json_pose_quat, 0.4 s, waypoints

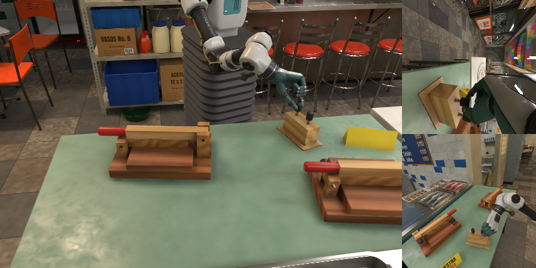R 658 -58 948, 69 13 -71, -19 98 0, 5, tips 15 33 124, 16 63 125, 6 44 70, -10 40 62, -21 39 56. Base. Camera 1381 -745 1479, -75 34 -57, 41 91 0
{"arm": {"position": [0.658, -0.058, 0.948], "rotation": [0.381, -0.088, 0.920, 0.036], "gripper": 0.005, "thumb": [0.015, 0.033, 0.124], "index": [0.016, 0.063, 0.125], "middle": [0.006, 0.044, 0.070], "ring": [-0.010, 0.040, 0.062], "little": [-0.021, 0.039, 0.056]}, "base": [0.000, 0.000, 0.000]}

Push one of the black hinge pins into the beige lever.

{"arm": {"position": [0.658, -0.060, 0.989], "rotation": [0.382, -0.093, 0.919, 0.036], "gripper": 0.000, "thumb": [0.020, 0.069, 0.105], "index": [0.023, 0.026, 0.105], "middle": [0.006, 0.044, 0.066], "ring": [-0.010, 0.040, 0.059], "little": [-0.021, 0.040, 0.053]}}
